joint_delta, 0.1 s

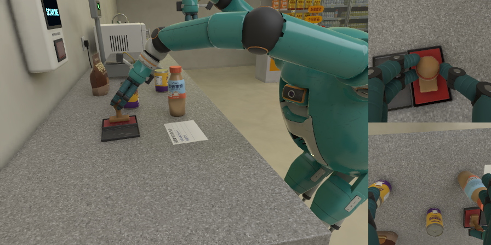R joints 158 73 -98 93 -53 103 143, 461 -200 234, 0 0 -100, 0 100 0, 126, tips 0 -75 146, 12 74 147, -12 74 147. L joints 135 33 -99 66 -99 59 -29, 728 -25 81, 64 -7 -76, -13 -99 -2, 23, tips 0 20 145, 12 -20 146, -12 -21 146. Torso joints 384. Camera 654 757 325, -15 -91 -39, -98 18 -3

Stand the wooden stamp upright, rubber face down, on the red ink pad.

L500500500500499500501505t500503500i500497500m500497500
